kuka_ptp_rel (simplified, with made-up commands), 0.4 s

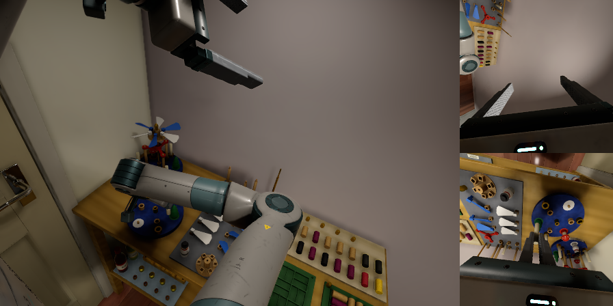R joints 79 -2 -95 113 -130 96 -79, 495 152 955, 46 10 -88, -22 98 0, 13. L joints 135 18 -76 117 77 -94 46, 518 -38 1504, 87 -20 -44, 46 64 61, 128. Torso joints 762. Base. Camera 163 -259 1610, 66 40 -63, 60 -79 12

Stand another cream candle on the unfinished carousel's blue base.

R: PTP_REL {A1 -3.72, A2 -1.53, A3 -3.57, A4 -0.60, A5 -3.88, A6 -0.05, A7 2.76}
R: GRIP(0.0)
